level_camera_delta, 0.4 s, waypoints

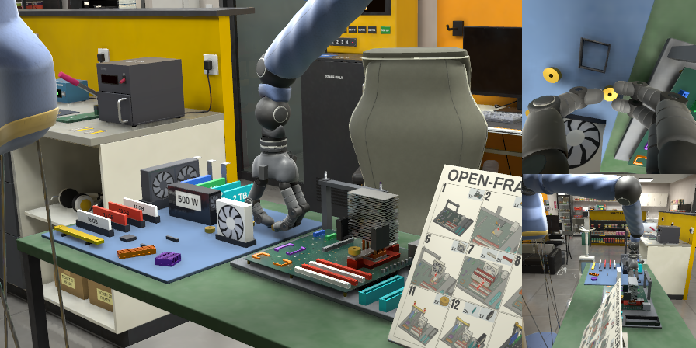R 12 551 1752, -1 100 0, 81 1 -59, 12, tips 0 -19 158, 15 16 160, -15 15 160. Base. Camera 577, -1 24 97, 100 4 0

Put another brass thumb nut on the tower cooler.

R500489501500500500488t500503499i500496499m500496498 B500500500
